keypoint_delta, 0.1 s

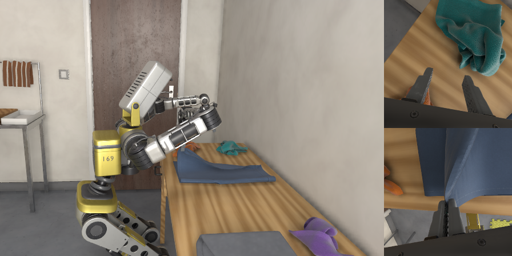R -27 475 1458, -7 97 25, 27 26 -93, 4. L 148 451 1813, 29 94 19, 54 0 -84, 50. Base. Camera 1363, 1 24 97, 100 -5 0

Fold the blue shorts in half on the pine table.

R503500493504501496501499505 L504500497500500499501500500 B500500509
